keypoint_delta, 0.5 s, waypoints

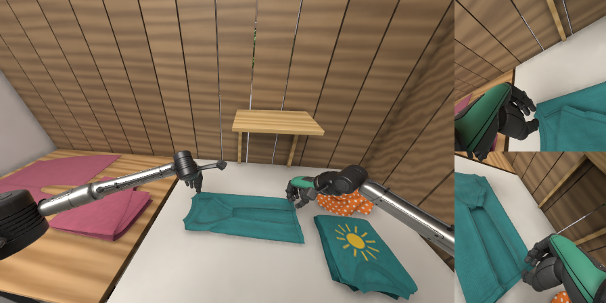R 239 455 367, -1 100 0, -41 0 91, 14, tips 15 32 124, 21 61 125, 4 61 125, -13 61 122, -28 63 109. L -120 444 429, 0 100 0, 16 0 -99, 13, tips 15 -32 124, 21 -61 125, 4 -61 125, -12 -61 122, -28 -63 110. Base. Camera 1343, -1 54 84, 100 1 0

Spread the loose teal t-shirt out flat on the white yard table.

R493521498507499511495499488t500506499i500497499m500498500r500500500l500500500 L491520489502499510497499492t500499500i500501500m501500501r500500500l500500500 B500500500
